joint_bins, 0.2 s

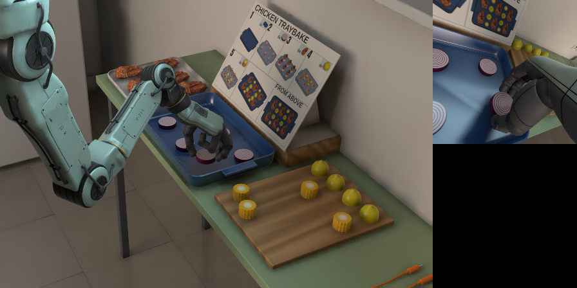R joints -45 13 102 -34 -98 58, 521 291 913, 0 0 -100, 92 -39 0, 49, tips 19 22 148, 31 88 149, 8 90 150, -13 51 67. Torso joints 705. Base. Camera 110 -1057 1900, 26 79 -56, 96 -29 2

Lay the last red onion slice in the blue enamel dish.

128 125 119 129 139 135 75 128 128 128 128 128 128 128 128 128 128 128 128 128 128 128 128
